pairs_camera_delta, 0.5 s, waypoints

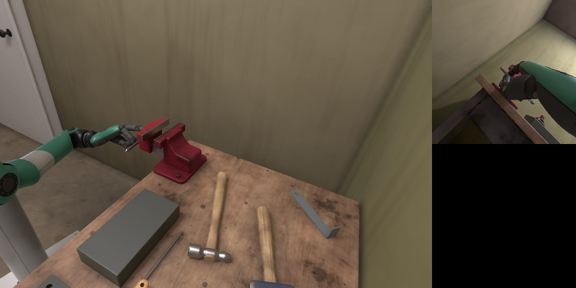R -300 23 940, 79 61 4, 60 -74 -30, 0, tips 45 96 117, 27 146 145, 7 50 80. Camera 1454, 8 -83 -55

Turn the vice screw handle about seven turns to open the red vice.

position x=-27 y=+69 z=-6 rotation rx=-0.7 ry=-1.6 rz=+1.3 thumb thumb_x=+0 thumb_y=+0 thumb_z=+0 index index_x=+16 index_y=-9 index_z=+4
